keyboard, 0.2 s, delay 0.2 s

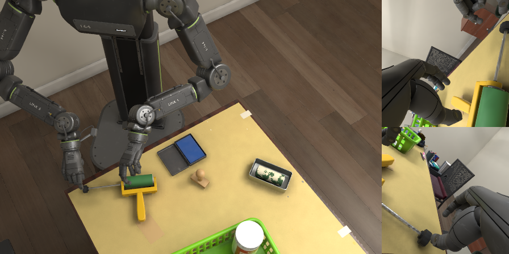R -347 1294 591, 9 94 -33, 11 -34 -93, 21, tips 12 16 104, 12 62 105, 6 36 62, -8 34 56, -18 33 50. L -176 1264 600, 17 86 -48, 52 33 79, 44, tips 12 -11 105, 20 -68 105, 5 -68 106, -9 -34 55, -18 -33 49. Base. Camera 2107, 1 85 53, 100 -1 0

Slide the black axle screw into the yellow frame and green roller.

L> d3 f2 s10 i3 e11 l4
